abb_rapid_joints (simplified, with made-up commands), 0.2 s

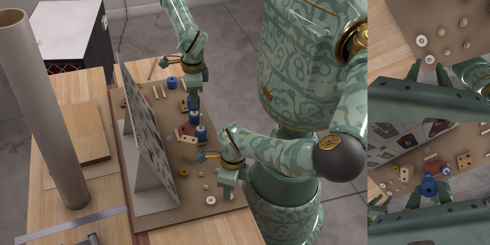R joints 93 21 -100 109 -122 97 -107, 382 -45 194, 0 0 -100, -26 -97 0, 38. L joints 86 46 -118 113 90 -73 54, 370 219 60, 1 1 -100, -65 -76 -1, 39. Torso joints 440. Base. Camera 679 791 959, -21 -68 -70, -94 33 -3
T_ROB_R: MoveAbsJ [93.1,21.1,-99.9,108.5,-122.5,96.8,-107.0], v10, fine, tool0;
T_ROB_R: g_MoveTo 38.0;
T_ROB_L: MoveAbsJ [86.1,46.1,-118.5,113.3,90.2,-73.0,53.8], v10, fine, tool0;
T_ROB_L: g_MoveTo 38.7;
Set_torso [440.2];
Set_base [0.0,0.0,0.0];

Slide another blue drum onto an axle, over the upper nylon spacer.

T_ROB_R: MoveAbsJ [93.1,20.0,-99.5,108.3,-122.3,97.0,-106.1], v50, fine, tool0;
T_ROB_R: g_MoveTo 28.0;
T_ROB_L: MoveAbsJ [86.0,46.1,-118.5,113.2,90.2,-73.0,53.7], v10, fine, tool0;
Set_base [0.0,0.1,0.0];
